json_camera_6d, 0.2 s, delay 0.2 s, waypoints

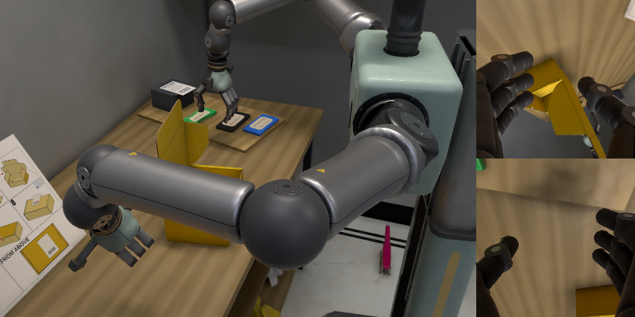R -72 -149 1488, -7 82 57, 92 27 -28, 77, tips 0 -48 145, 23 47 146, 0 47 147, -23 47 147. L -222 158 929, 1 38 93, -77 -58 24, 45, tips 0 32 145, 23 -30 147, 0 -30 147, -23 -30 147. Base. Camera 799, -2 -84 -54
{"right": {"position": [-0.072, -0.149, 1.488], "rotation": [0.388, -0.505, 0.771, 0.919, 0.272, -0.285], "gripper": 0.077, "thumb": [0.000, -0.048, 0.145], "index": [0.023, 0.047, 0.146], "middle": [0.000, 0.047, 0.147], "ring": [-0.023, 0.047, 0.147]}, "left": {"position": [-0.222, 0.158, 0.929], "rotation": [-0.634, 0.717, -0.290, -0.774, -0.584, 0.245], "gripper": 0.045, "thumb": [0.000, 0.032, 0.145], "index": [0.023, -0.030, 0.147], "middle": [0.000, -0.030, 0.147], "ring": [-0.023, -0.030, 0.147]}, "base": [0.000, 0.000, 0.000]}

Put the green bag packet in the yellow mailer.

{"right": {"position": [-0.093, -0.178, 1.535], "rotation": [0.444, -0.497, 0.746, 0.891, 0.329, -0.312], "gripper": 0.078, "thumb": [0.000, -0.048, 0.145], "index": [0.023, 0.047, 0.146], "middle": [0.000, 0.047, 0.147], "ring": [-0.023, 0.047, 0.147]}, "left": {"position": [-0.222, 0.158, 0.929], "rotation": [-0.633, 0.718, -0.290, -0.774, -0.584, 0.245], "gripper": 0.044, "thumb": [0.000, 0.032, 0.145], "index": [0.023, -0.030, 0.147], "middle": [0.000, -0.030, 0.147], "ring": [-0.023, -0.029, 0.147]}, "base": [-0.001, 0.000, 0.000]}
